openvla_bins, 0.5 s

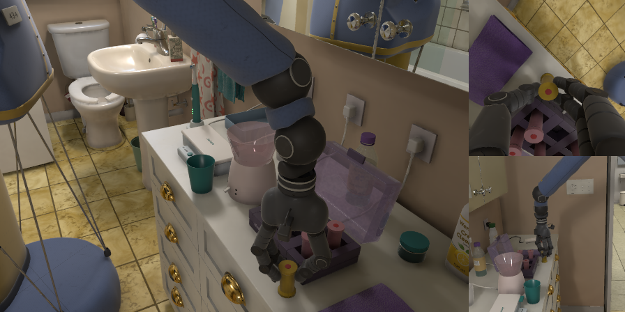R 100 205 753, 0 87 49, -92 -18 34, 16, tips 0 -21 176, 15 20 178, -15 16 178. Camera 600, 0 -87 -49

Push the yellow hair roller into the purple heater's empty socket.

130 70 111 128 117 120 0 128 135 125 128 121 125 128 122 125
